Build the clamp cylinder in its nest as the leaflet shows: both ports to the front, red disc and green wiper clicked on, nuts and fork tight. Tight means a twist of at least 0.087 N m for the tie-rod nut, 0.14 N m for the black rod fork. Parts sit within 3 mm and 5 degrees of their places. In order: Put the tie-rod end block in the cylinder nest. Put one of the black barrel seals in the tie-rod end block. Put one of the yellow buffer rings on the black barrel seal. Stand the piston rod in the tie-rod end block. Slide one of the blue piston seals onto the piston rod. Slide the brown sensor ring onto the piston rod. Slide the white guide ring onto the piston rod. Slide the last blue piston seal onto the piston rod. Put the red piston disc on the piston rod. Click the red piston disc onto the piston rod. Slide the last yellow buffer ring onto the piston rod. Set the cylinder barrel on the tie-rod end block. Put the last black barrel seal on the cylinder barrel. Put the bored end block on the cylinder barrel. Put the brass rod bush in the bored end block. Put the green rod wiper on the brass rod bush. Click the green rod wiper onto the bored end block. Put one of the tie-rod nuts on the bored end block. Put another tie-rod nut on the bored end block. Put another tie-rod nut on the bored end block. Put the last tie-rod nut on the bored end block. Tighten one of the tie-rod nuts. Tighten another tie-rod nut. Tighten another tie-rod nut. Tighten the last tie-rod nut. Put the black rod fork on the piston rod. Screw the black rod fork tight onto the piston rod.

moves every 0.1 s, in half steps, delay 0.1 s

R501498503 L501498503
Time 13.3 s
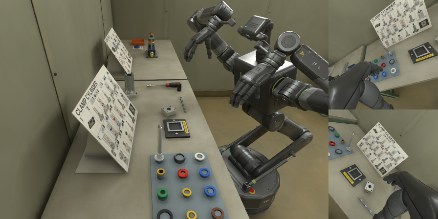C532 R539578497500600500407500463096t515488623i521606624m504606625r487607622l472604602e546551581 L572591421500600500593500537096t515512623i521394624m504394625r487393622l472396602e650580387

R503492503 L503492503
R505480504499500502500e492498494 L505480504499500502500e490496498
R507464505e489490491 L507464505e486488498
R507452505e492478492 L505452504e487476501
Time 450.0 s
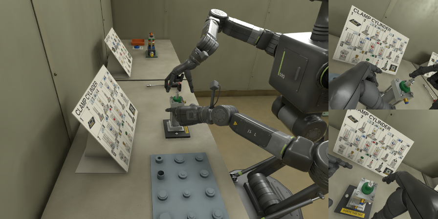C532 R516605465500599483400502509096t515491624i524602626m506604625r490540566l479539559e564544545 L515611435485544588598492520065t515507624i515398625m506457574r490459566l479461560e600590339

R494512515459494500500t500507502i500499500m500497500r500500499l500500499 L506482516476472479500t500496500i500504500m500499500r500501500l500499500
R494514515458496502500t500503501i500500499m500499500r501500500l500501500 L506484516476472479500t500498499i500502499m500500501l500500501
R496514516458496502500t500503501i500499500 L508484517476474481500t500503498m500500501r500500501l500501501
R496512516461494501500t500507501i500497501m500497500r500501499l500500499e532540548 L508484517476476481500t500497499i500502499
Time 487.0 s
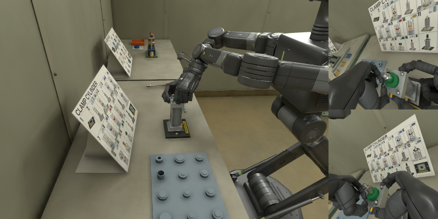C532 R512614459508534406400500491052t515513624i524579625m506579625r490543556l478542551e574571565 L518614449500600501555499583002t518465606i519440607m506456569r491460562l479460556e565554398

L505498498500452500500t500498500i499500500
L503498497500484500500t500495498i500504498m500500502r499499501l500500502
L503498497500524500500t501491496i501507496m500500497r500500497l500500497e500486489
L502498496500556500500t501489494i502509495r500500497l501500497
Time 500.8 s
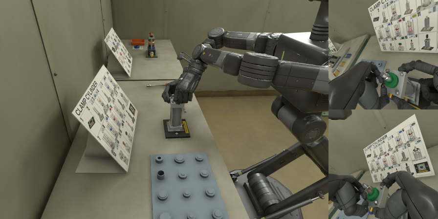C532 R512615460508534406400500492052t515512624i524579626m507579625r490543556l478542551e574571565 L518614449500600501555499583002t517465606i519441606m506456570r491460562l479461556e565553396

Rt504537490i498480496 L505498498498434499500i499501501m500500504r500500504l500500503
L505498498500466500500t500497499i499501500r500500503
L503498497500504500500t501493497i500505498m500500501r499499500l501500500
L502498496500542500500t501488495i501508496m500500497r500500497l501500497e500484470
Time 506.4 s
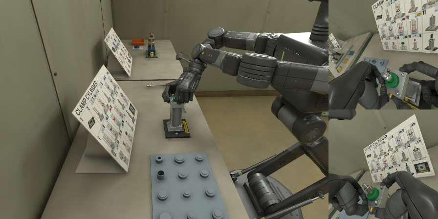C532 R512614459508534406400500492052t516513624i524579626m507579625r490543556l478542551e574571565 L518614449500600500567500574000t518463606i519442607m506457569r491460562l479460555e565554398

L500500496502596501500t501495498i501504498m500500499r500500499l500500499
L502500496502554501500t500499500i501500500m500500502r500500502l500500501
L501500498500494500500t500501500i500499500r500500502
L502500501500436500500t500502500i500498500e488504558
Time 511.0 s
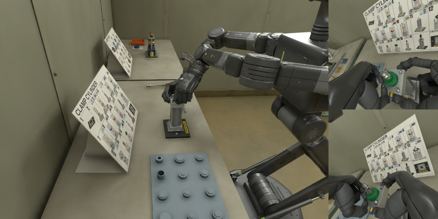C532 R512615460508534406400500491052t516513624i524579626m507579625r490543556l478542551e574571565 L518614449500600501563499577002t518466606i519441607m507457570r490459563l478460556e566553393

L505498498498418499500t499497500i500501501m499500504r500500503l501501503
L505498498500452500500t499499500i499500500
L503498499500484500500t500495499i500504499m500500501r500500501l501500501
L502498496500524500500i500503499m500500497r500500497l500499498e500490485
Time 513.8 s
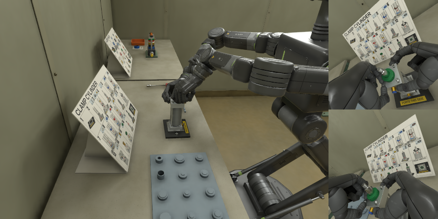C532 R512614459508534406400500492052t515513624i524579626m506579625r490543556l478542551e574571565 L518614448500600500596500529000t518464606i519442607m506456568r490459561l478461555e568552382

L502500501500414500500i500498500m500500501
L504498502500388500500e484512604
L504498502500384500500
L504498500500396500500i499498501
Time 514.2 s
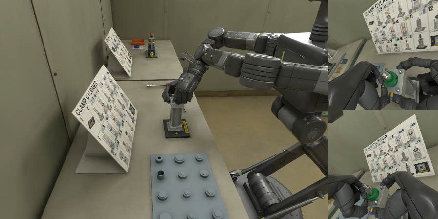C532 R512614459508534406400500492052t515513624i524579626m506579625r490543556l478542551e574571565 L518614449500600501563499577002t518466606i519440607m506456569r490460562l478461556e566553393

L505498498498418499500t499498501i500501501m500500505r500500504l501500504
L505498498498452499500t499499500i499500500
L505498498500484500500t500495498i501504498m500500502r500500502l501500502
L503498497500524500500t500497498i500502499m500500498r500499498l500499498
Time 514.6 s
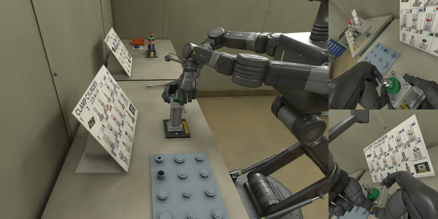C532 R512614459508534406400500492052t515513624i524579626m506579625r490543556l478542551e574571565 L519614449501600500520500598001t518465606i518440607m506457574r490460565l479461559e565558407

L500498496500558500500m500500497r500500497l500500498e500476459
L500498496500588500500m500500497l500500498
L500498496502606501500t500497499i500502499r500500498l500500499
L501498494502616501500t500496499i500503499l500499498e512482396
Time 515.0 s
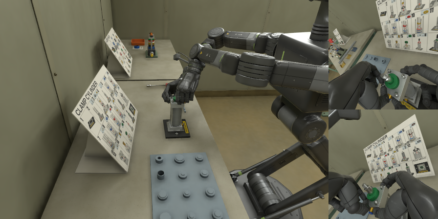C532 R512614459508534406400500492052t515513624i524579626m506579625r490543556l478542551e574571565 L518614449501600500560500580000t518464605i518441607m507457570r491460563l479461557e565555400

L501498494502612501500t500497499i500502499m500500499
L502498496500576500500t500499500i500501500m500500501r500500501l500500501
L501500498500526500500t500501500i500499500m500500501l500501501
L502500501500462500500t500502500i500498500e492498538
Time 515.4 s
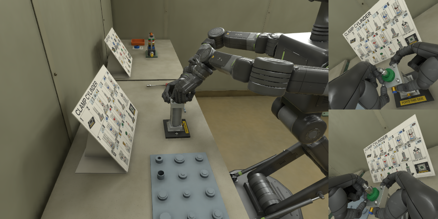C532 R512614459508534406400500492052t515513624i524579626m506579625r490543556l478542551e574571565 L518614448501600500596499529000t518464606i518442607m507457570r491459562l479460556e568552382

L502500501500414500500
L504498502500388500500
L506498501500382500500e489526602
L504498500499396502500
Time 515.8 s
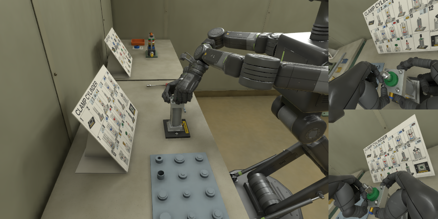C532 R512614460508534406400500492052t515513624i524579626m506579625r490543556l478542551e574571565 L518614449501600501563499578002t518466605i519440606m507457570r491459563l478461557e566554394

L504498500499420502500
L504498500500452500500
Lt500501500m500500501r500500501l500500501
Li500499501m500500502r500500502l500500502
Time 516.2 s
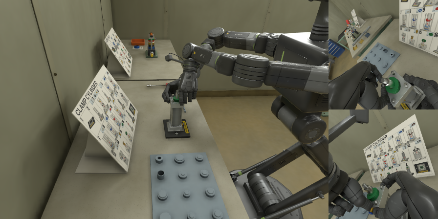C532 R512614459508534406400500492052t515513624i524579626m506579625r490543556l478542551e574571565 L519614449500600501520499598002t518466605i519440606m507457570r491459563l478461557e565558407

L502498496500500500500
Lt500501501m500500502
L501484494i499499501
L500462489
L500446485500506500500r500500501
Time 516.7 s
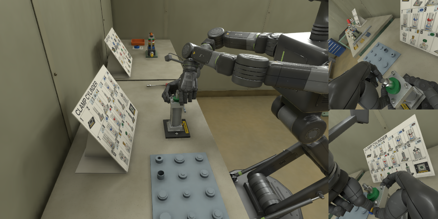C532 R512614459508534406400500492052t515513624i524579626m506579625r490543556l478542551e574571565 L518613449501600500520500598004t518467606i518439607m507457573r491459565l478461558e565558407

L499450482500518500500m500500501l501500501e502464479
L496462485500530500500e504466469
L493478491500536500500e507460473
L493490495500538500500e507464479
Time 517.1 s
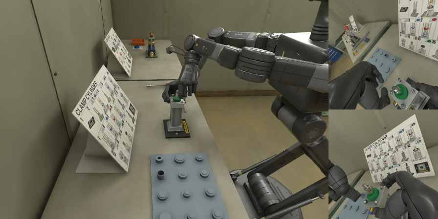C532 R512614459508534406400500492052t515513624i524579626m506579625r490543556l478542551e574571565 L518604446500600500531500595005t518467606i518439608m507457574r491459565l479461559e566551403

L492492499500540500500
L492494499500540500500
L492496499500540500500
L494496499502540501500
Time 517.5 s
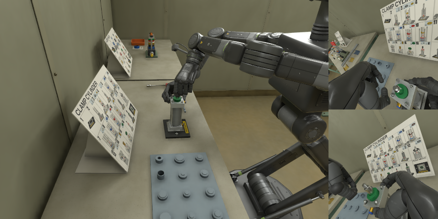C532 R512614459508534406400500492052t515513624i524579626m506579625r490543556l478542551e574571565 L515603446501600500555500583005t518467606i518439608m507457574r491459566l479461559e567546398

L494498499502540501500
L492498499502540501500
L491498501500540500500
L493498501500540500500
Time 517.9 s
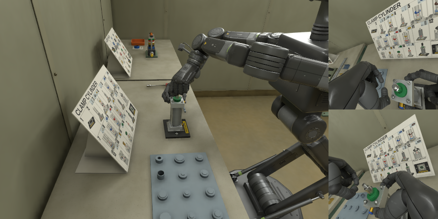C532 R512614459508534406400500492052t515513624i524579626m506579625r490543556l478542551e574571565 L513603446501600500576499564005t518467606i518439608m507457574r491459566l479461559e567546391

L493496501500538500500
L494496499502540501500
L494498499502540501500
L492498499502540501500
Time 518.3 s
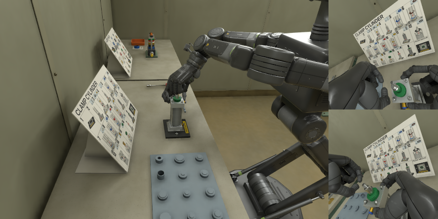C532 R512614459508534406400500492052t515513624i524579626m506579625r490543556l478542551e574571565 L511602447501600500591499540005t518467606i518439608m507457574r491459566l479461559e568546385

L493498501500540500500
L491500501500538500500
L491500501502538501500
L492502499502540501500
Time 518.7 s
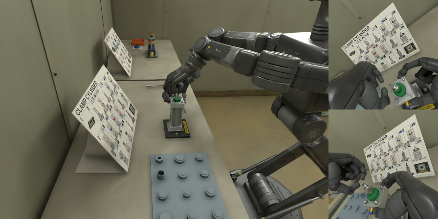C532 R512614459508534406400500492052t515513624i524579626m506579625r490543556l478542551e574571565 L509603447501600499599499514005t518467606i518439608m507457574r491459566l479461559e569548379

L494504499502540501500
L496520500500534500500
L496538498500524500500e500520489
L498540499502514501500
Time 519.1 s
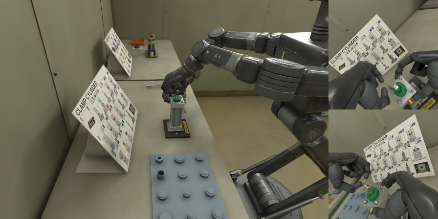C532 R512614459508534406400500492052t515513624i524579626m506579625r490543556l478542551e574571565 L507605447501600500599499487005t518467606i518439608m507457574r491459566l479461559e570551374

L501524498502506501500
hold
hold
hold
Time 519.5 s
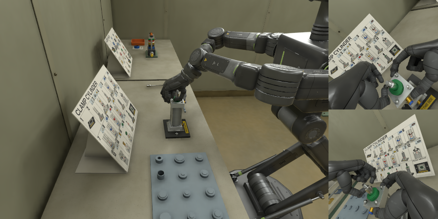C532 R512614459508534406400500492052t515513624i524579626m506579625r490543556l478542551e574571565 L507610448501600500598499480005t518467606i518439608m507457574r491459566l479461559e570554373

L503504497
L505510498
L505514498499500502500
L503514499
L503508499
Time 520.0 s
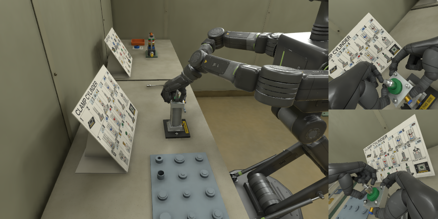C532 R512614459508534406400500492052t515513624i524579626m506579625r490543556l478542551e574571565 L507612447500600500598500480005t518467606i518439608m507457574r491459566l479461559e570555373

hold
hold
hold
Lt500495500i501505500
L502498496502504501500t500497499i501503499
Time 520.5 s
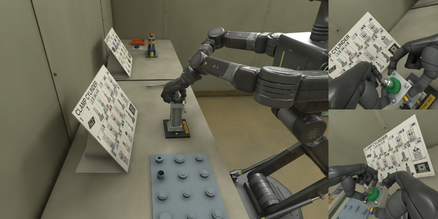C532 R512614459508534406400500492052t515513624i524579626m506579625r490543556l478542551e574571565 L507614448500600500598500480005t518467606i518439608m507457574r491459566l479461559e570556373

L501498498502526501500t499499500i500501500
L503498499500554500500t500499499i500503498e508508477
L503498499500572500500t500495497i501507496m500500498r499500498l500500498e508508477
L503498499500580500500t501490495i502512494m500500497r499500497l500500497
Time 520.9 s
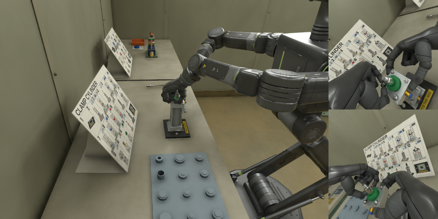C532 R512614459508534406400500492052t515512624i524579626m506579625r490543556l478542551e574571565 L507614447500600500591500458003t518465606i518439608m507457574r491459566l479461559e571557371

L504498502500584500500t501490495i502513493m500500497
L506498502501584498500i503513493m500500497r500500497l501500497
L507498505501584498500m500500497r500500497
Ri498484497m499485496 L508500506503576499500t501497498i501507496m500500498r500500499e487560536
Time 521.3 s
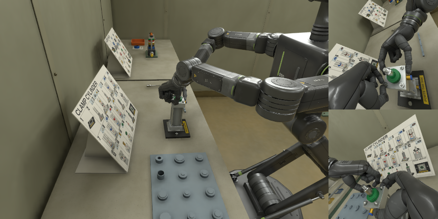C532 R512614459508534406400500491052t514510624i524577625m506577625r490543556l478542551e574571565 L506613447500600499554500416000t517459603i519442608m507457570r490460562l479461556e571562369

L511500505503548499500t500503502i499500500m500500501r500500501l500500501e489546530
L513500501501512498500t500506503i499496501m500500502
L513500501498466499500t500506504
L513500501498432499500t500503501r500500501l500500501
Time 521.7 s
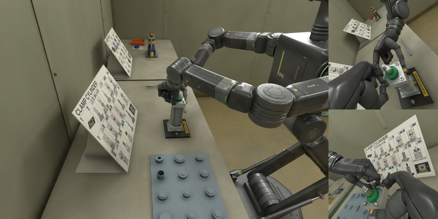C532 R512614459508534406400500491052t514510624i523576625m506577625r490543556l478542551e574571565 L506613447500600500533500406000t518461604i518441608m507457570r490460562l479461556e570570373

L511500500500416500500i500499500
L510500502502414501500t499500500e506476485
L508500501502414501500t500499500e498506504
L506498501502416501500i500501499e492518518
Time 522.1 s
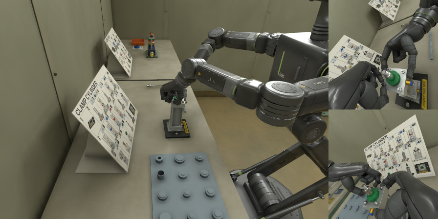C532 R512614459508534406400500491052t514511624i523577625m506578625r490543556l478542551e574571565 L507614447500600500578500438002t516464606i518438609m507457571r490460563l478461557e572565368

L504496500500420500500t501501501i500502499m499500504r500500503l500500503
L504496502500442500500t502497498i501506497m499500502r500500502l500500502
Ri499481496m500483495 Lt502492496i502509495m500500499r500499499l501499499
L503498499499510502500t502488494i502511494m500500497r500500497
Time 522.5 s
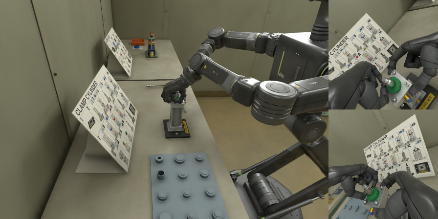C532 R512614459508534406400500492052t515512624i523578625m506579625r490543556l478542551e574571565 L507614448500600500598500479001t517464606i518440608m506457573r490460565l478461559e570567372

L503496499500544500500t501489495m500500497r500500497
L503498499500570500500t501490495m500500497r500500497l500500498e511498474
L502498501500584500500m500500497r500500497l500500498
L503498503500588500500m500500497l500500498
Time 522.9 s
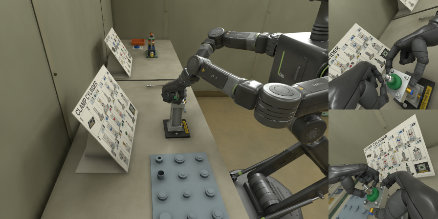C532 R512614459508534406400500491052t515511624i524578625m506578625r490543556l478542551e574571565 L507614447500600500586500449000t516462605i518440608m506457569r490460561l479460556e571567369

L504498506501590498500m500500497r500499497l500499498
L506498507501590498500t503493497i502510495m500500497r500499497l500499498
Rt505539491i498484497m499485496 L508498506502578501500t501497499i501506497m500500499r500500499l500500499
L509498504502548501500t500503501i500499500m500500501r500501501l500501501
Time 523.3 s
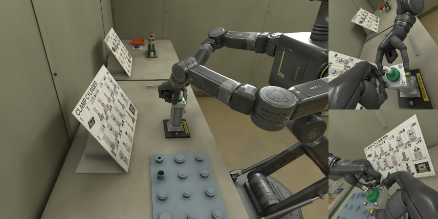C532 R512614459508534406400500491052t514510624i524576625m506577625r490543556l478542551e575571565 L506614447500600500541500409000t517456602i519443607m506457565r490459558l478459553e571571371

L512500503501508498500t499505502i500497501m500500502
L513500501499462497500t499506502i500496500e508484475
L513500501498430499500r500500501
L512500498500414500500t500502500
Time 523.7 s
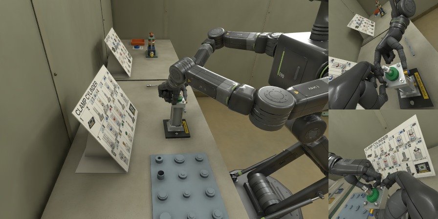C532 R512614459508534406400500491052t514510624i523576625m506577625r490543556l478542551e575571565 L506614447500600500545500411000t516461604i518439608m506457567r490460559l478460554e570571372

L509498499500412500500e505502489
Rt506540490 L506498501500410500500e498534510
L504498500502412501500t501499500i500502499e494544524
L504496500502422501500t503501502i500501500m500500508r500500506l501501505
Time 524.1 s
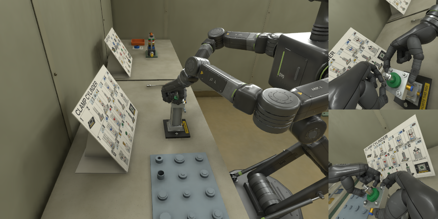C532 R512614459508534406400500491052t515511624i523578625m506578625r490543556l478542551e574571565 L507614447500600500588499452001t515464604i518438607m506457567r490460560l478460554e571571369

L504496502499448502500t503497500i500503499m500500506r500500505l501501504
Ri499481496m500483495 L502496501499478502500t503493497i501507497m500499502r500499501l501500501
L503498499499518502500t502489495i502510495m500500497r500500497l501500497
L502498496500550500500
